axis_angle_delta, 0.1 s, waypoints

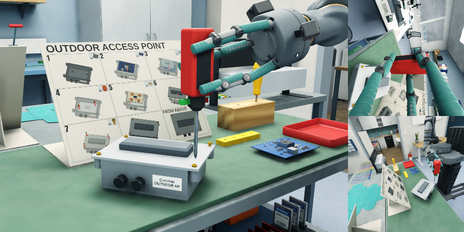R 368 312 254, 17 95 -25, -45 30 84, 60. Camera -75 696 314, 77 -59 -24, -60 -80 1

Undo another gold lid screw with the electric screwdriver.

position: 0.2 0.2 -1.0; rotation: 0.99 -0.10 0.08 0.8; gripper: 4.5
